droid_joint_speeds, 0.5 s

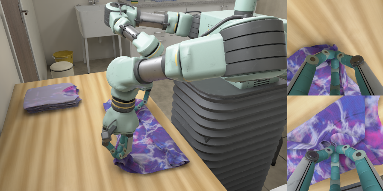R joints 100 25 -107 134 -139 97 52, 405 -84 41, 31 0 -95, -82 -50 -27, 1, tips 0 -7 148, 8 5 148, -7 4 148. L joints 112 29 -123 102 -103 73 38, 532 157 56, 15 0 -99, 98 -16 15, 0, tips 0 5 147, 6 -4 147, -10 -6 147. Torso joints 264. Base. Camera 637 631 509, -32 -81 -49, -93 36 0

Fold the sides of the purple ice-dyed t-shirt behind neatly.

[0.00, -0.01, 0.00, 0.00, 0.00, 0.00, 0.01, 0.81, 0.000, 0.000, 0.000, 0.000, 0.000, 0.000, 0.000, 0.000, 0.000, 0.02, 0.04, 0.00, 0.13, -0.12, -0.02, 0.26, 0.81, 0.000, 0.000, 0.000, 0.000, 0.000, 0.000, 0.000, 0.000, 0.000, 0.000, 0.000, 0.000, 0.000]
